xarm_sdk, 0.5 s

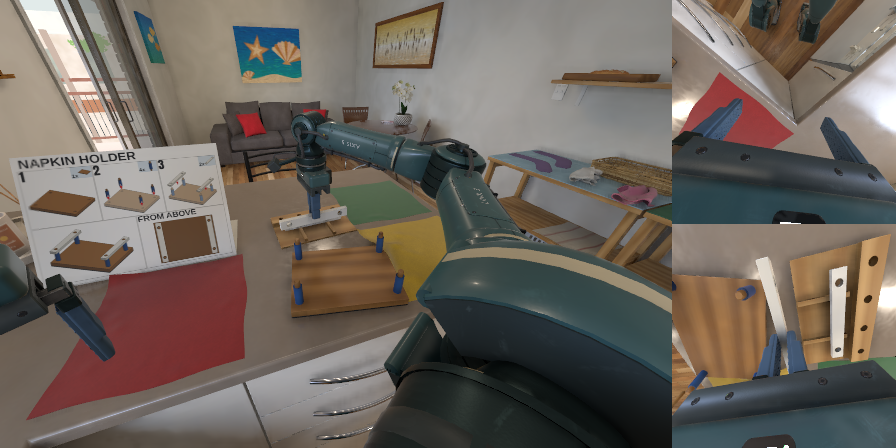R 491 -448 1016, -1 0 -100, 91 -42 0, 11. L 351 40 1104, 0 0 -100, 0 100 0, 110. Base. Head -49 33. Camera 88 -67 1333, 55 -64 -54, -76 -65 0
right.set_servo_cartesian([491.5, -447.6, 1015.7, -179.8, 0.4, 65.2])
right.set_gripper_position(83)
left.set_servo_cartesian([350.7, 39.7, 1104.1, -180.0, 0.0, -179.9])
left.set_gripper_position(850)
base.move(0.0, 0.0, 0.0)
head.move(-49.1, 32.6)

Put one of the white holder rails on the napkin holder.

right.set_servo_cartesian([434.4, -440.0, 1017.3, -176.1, 1.1, 95.9])
right.set_gripper_position(0)
left.set_servo_cartesian([350.4, 39.5, 1104.2, -180.0, 0.0, -179.9])
